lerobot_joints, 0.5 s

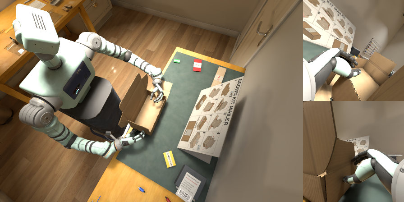R joints 7 13 -1 115 84 -47 10, 479 -118 922, 28 86 -42, 86 -4 51, 49, tips 12 8 104, 17 70 106, 3 70 106. L joints 24 33 -17 91 135 -54 13, 490 100 921, -25 -96 -10, -95 27 -13, 12, tips 13 -27 104, 18 -52 105, 3 -52 105. Torso joints 233. Base. Camera 668 -246 1734, -21 37 -91, 94 35 -7
{"right_j1.pos": 7.1, "right_j2.pos": 13.1, "right_j3.pos": -0.7, "right_j4.pos": 114.8, "right_j5.pos": 83.9, "right_j6.pos": -47.4, "right_j7.pos": 10.3, "right_grip.pos": 61, "right_thumb_x.pos": 12.4, "right_thumb_y.pos": 8.4, "right_thumb_z.pos": 104.5, "right_index_x.pos": 17.4, "right_index_y.pos": 70.4, "right_index_z.pos": 105.5, "right_middle_x.pos": 3.1, "right_middle_y.pos": 70.1, "right_middle_z.pos": 105.8, "left_j1.pos": 24.0, "left_j2.pos": 33.5, "left_j3.pos": -17.3, "left_j4.pos": 91.1, "left_j5.pos": 135.0, "left_j6.pos": -53.9, "left_j7.pos": 12.8, "left_grip.pos": 15, "left_thumb_x.pos": 13.3, "left_thumb_y.pos": -27.1, "left_thumb_z.pos": 104.1, "left_index_x.pos": 17.6, "left_index_y.pos": -51.6, "left_index_z.pos": 105.0, "left_middle_x.pos": 3.2, "left_middle_y.pos": -52.4, "left_middle_z.pos": 104.9, "t1.pos": 233.1, "forward.pos": 0.0, "left.pos": 0.0, "turn_left.pos": 0.0}

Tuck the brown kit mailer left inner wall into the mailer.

{"right_j1.pos": 7.1, "right_j2.pos": 16.7, "right_j3.pos": -4.2, "right_j4.pos": 115.4, "right_j5.pos": 97.1, "right_j6.pos": -43.0, "right_j7.pos": -33.4, "right_grip.pos": 61, "right_thumb_x.pos": 12.4, "right_thumb_y.pos": 8.4, "right_thumb_z.pos": 104.5, "right_index_x.pos": 18.4, "right_index_y.pos": 70.6, "right_index_z.pos": 104.5, "right_middle_x.pos": 3.1, "right_middle_y.pos": 70.3, "right_middle_z.pos": 105.8, "left_j1.pos": 23.3, "left_j2.pos": 32.3, "left_j3.pos": -16.8, "left_j4.pos": 90.0, "left_j5.pos": 136.3, "left_j6.pos": -54.7, "left_j7.pos": 11.7, "left_grip.pos": 5, "left_thumb_x.pos": 13.3, "left_thumb_y.pos": -34.5, "left_thumb_z.pos": 102.2, "left_index_x.pos": 17.6, "left_index_y.pos": -46.1, "left_index_z.pos": 103.5, "left_middle_x.pos": 3.6, "left_middle_y.pos": -50.0, "left_middle_z.pos": 104.3, "t1.pos": 232.6, "forward.pos": -0.1, "left.pos": 0.2, "turn_left.pos": 0.0}
